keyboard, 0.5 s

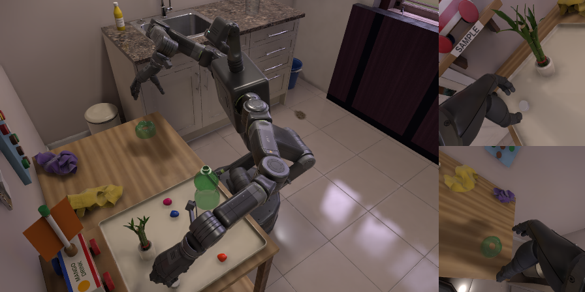R -303 720 1099, 0 100 0, -95 0 -32, 96, tips 15 -12 123, 21 106 124, 4 106 125, -13 107 122, -28 104 102. L -131 844 377, 0 100 0, 95 0 32, 50, tips 15 -15 125, 23 -79 125, 6 -79 125, -10 -40 66, -21 -39 60. Base. Camera 921, 0 68 73, 100 0 0

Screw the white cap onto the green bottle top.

L> f25 s1 x10 thumb 1 -10 -1 index 0 4 0 middle 0 4 -1 little 0 0 -1
